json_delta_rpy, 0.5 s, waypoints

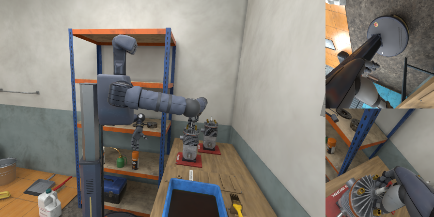R 562 96 274, 1 2 -100, 4 100 2, 28, tips 15 25 125, 24 68 125, 7 68 125, -10 40 66, -22 40 58. L 199 149 119, 26 -88 -40, 57 -20 80, 96, tips 15 12 123, 21 -106 124, 4 -106 125, -13 -107 122, -28 -104 102. Base. Camera 116 -969 602, 20 96 -18, 98 -19 5

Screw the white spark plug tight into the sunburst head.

{"right": {"position": {"x": -0.8, "y": 2.0, "z": -0.2}, "rotation": {"roll": -0.4, "pitch": -0.7, "yaw": 38.8}, "grip": 0.18, "thumb": {"thumb_x": 0.1, "thumb_y": 6.0, "thumb_z": 0.0}, "index": {"index_x": 0.0, "index_y": -5.0, "index_z": 0.0}, "middle": {"middle_x": 0.0, "middle_y": -5.0, "middle_z": 0.0}, "ring": {"ring_x": 0.0, "ring_y": -0.1, "ring_z": -0.3}, "little": {"little_x": 1.0, "little_y": -1.0, "little_z": 1.8}}, "left": {"position": {"x": 0.1, "y": 0.7, "z": -0.2}, "rotation": {"roll": -0.1, "pitch": 0.0, "yaw": 0.0}}}
